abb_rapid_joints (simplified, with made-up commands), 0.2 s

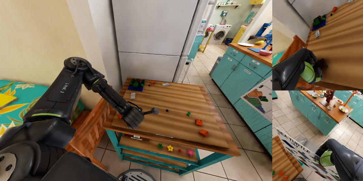R joints 134 52 -87 46 -104 112 -128, 478 -503 1289, 7 41 -91, 54 -78 -32, 0, tips 14 40 125, 18 53 126, 4 53 125, -13 50 122, -27 51 109. L joints 99 35 -119 138 56 -99 147, 356 171 868, 0 -1 -100, -76 -65 0, 9, tips 17 -29 107, 18 -64 108, 7 -43 74, -10 -40 66, -21 -39 59. Torso joints 383. Base. Head 24 41. Camera 100 32 1360, 69 30 -66, 40 -92 0
T_ROB_R: MoveAbsJ [133.7,51.7,-86.6,45.7,-103.6,112.4,-128.2], v10, fine, tool0;
T_ROB_R: g_MoveTo 0.0;
T_ROB_R: Set_thumb [14.2,39.8,124.5];
T_ROB_R: Set_index [18.3,53.1,125.6];
T_ROB_R: Set_middle [4.5,52.7,125.4];
T_ROB_R: Set_ring [-13.3,50.2,121.6];
T_ROB_R: Set_little [-26.8,50.7,108.8];
T_ROB_L: MoveAbsJ [99.2,34.6,-119.1,137.7,55.7,-99.0,146.8], v10, fine, tool0;
T_ROB_L: g_MoveTo 9.5;
T_ROB_L: Set_thumb [17.5,-29.0,106.9];
T_ROB_L: Set_index [17.6,-63.6,108.1];
T_ROB_L: Set_middle [6.6,-43.3,74.5];
T_ROB_L: Set_ring [-10.2,-40.3,66.0];
T_ROB_L: Set_little [-21.4,-38.7,59.4];
Set_torso [383.3];
Set_base [0.0,0.0,0.0];
Set_head [23.5,41.3];

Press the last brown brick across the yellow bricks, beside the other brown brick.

T_ROB_R: MoveAbsJ [133.8,51.6,-86.6,45.4,-103.7,112.5,-128.3], v10, fine, tool0;
T_ROB_R: g_MoveTo 0.4;
T_ROB_R: Set_thumb [17.5,58.7,117.5];
T_ROB_R: Set_index [19.3,38.3,119.5];
T_ROB_R: Set_middle [4.8,49.6,123.8];
T_ROB_R: Set_ring [-12.8,48.3,120.6];
T_ROB_R: Set_little [-26.8,50.6,108.7];
T_ROB_L: MoveAbsJ [98.9,34.5,-119.3,137.7,55.4,-99.0,146.9], v10, fine, tool0;
T_ROB_L: g_MoveTo 7.0;
T_ROB_L: Set_thumb [17.5,-30.1,106.8];
T_ROB_L: Set_index [18.1,-60.3,108.1];
T_ROB_L: Set_middle [6.6,-43.1,74.2];
T_ROB_L: Set_ring [-10.3,-40.4,65.7];
T_ROB_L: Set_little [-21.1,-38.8,59.3];
